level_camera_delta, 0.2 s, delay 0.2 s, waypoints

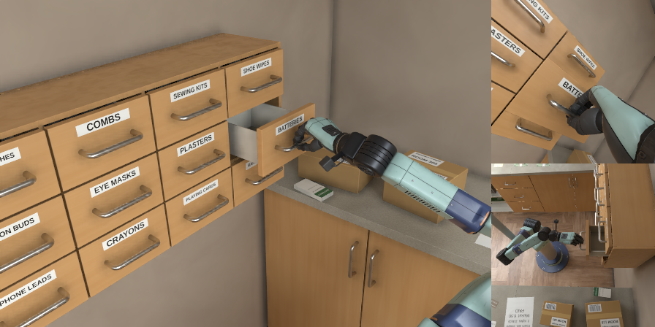R 117 528 1111, -45 65 61, -38 -76 53, 0, tips 14 44 124, 21 51 124, 4 50 125, -10 43 56, -22 42 51. Camera 1785, -2 46 89, 100 4 0

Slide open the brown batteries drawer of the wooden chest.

R532497472500500500501t505528486i499488494m500487493r500500500l501499501
